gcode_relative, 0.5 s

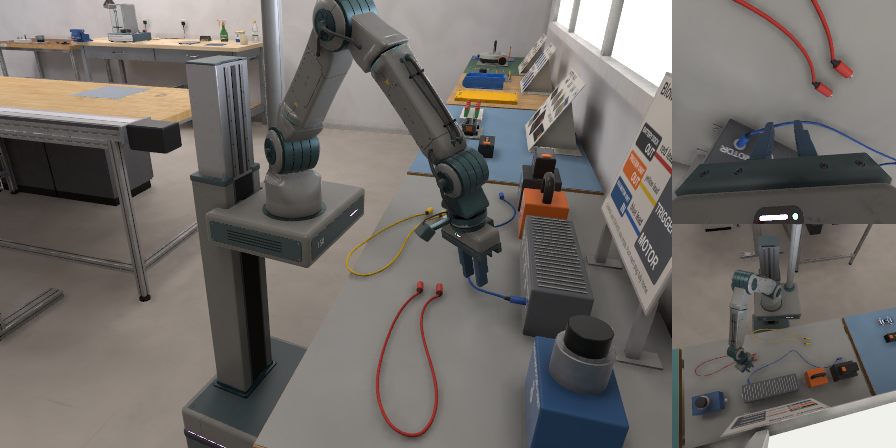R 554 -164 75, 18 21 -96, -79 62 -1, 28. Base. Camera 660 -1007 566, -39 81 -43, 90 43 0

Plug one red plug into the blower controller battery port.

G91 G1 X-30.8 Y6.7 Z-10.4 A0.0 B-0.1 C21.1 S27.6
